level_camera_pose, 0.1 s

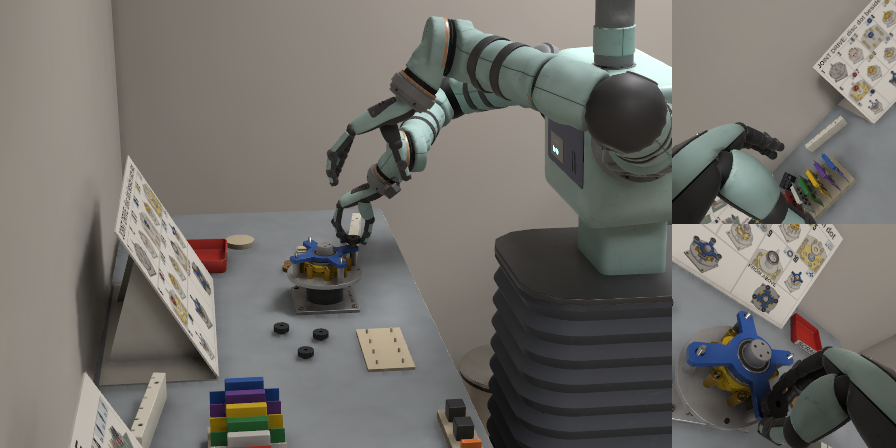R 36 741 1984, 0 100 0, -93 0 36, 25, tips 12 20 104, 18 58 106, 3 57 105. L 48 455 1463, 0 100 0, 99 0 11, 81, tips 13 10 103, 18 -89 104, 3 -90 105. Base. Camera 859, 0 34 94, 100 0 0
R509685746500600500407500536025t500500500i500500500m500500500 L512614616500600500599500511081t500500500i500500500m500500500 B500500500

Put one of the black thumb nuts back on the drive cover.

R509685746500600500400500494031t500497500i500503500m500503500
